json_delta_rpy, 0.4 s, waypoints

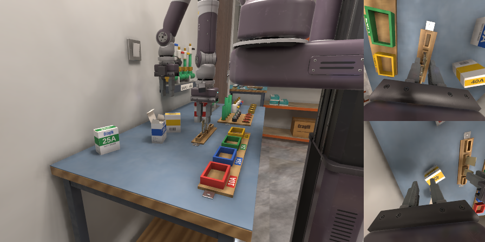R 446 -114 1010, -1 1 -100, -100 0 1, 30. L 264 -72 924, 0 0 -100, 100 0 0, 24. Base. Camera 56 609 1121, 39 -88 -28, -91 -41 0

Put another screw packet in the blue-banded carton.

{"right": {"position": {"x": 0.0, "y": 0.5, "z": 0.0}, "grip": 0.27}, "left": {"position": {"x": -0.2, "y": -0.2, "z": 0.6}, "rotation": {"roll": 0.7, "pitch": 0.1, "yaw": -0.5}, "grip": 0.14}, "base": {"forward": -0.2, "left": -0.1, "turn_left": 0.0}}
